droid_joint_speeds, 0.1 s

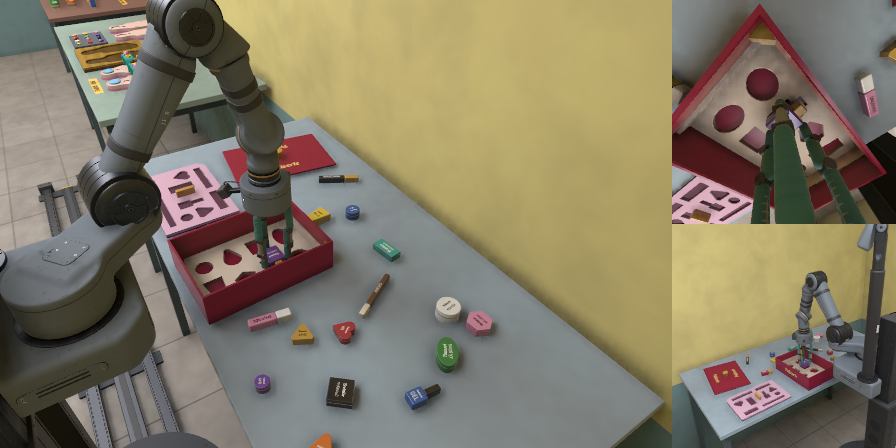R joints -39 35 27 137 -5 19 -3, 439 117 48, -1 0 -100, 4 -100 0, 50. Torso joints 720. Base. Camera 152 -615 755, 41 66 -63, 85 -53 0

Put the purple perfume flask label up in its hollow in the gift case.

[0.00, 0.03, 0.07, 0.05, 0.03, -0.14, 0.00, 0.65, 0.000, 0.000, 0.000, 0.00]
